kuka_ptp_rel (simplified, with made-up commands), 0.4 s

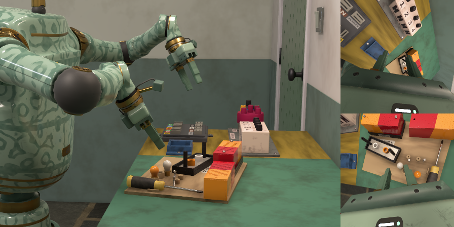R joints 88 37 -92 134 72 -92 -70, 433 -54 106, 48 29 -83, 35 -93 -13, 36. L joints 67 73 -40 126 112 -101 -56, 478 307 218, 45 -20 -87, 60 -65 46, 50. Torso joints 280. Base. Camera 691 -1354 414, -17 97 -17, 99 17 0

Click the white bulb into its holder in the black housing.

R: PTP_REL {A1 2.96, A2 -0.92, A3 -1.46, A4 -0.58, A5 6.06, A6 -2.66, A7 -6.11}
L: PTP_REL {A1 -0.04, A2 -0.01, A3 0.05, A4 0.01, A5 0.01, A6 -0.03, A7 0.02}
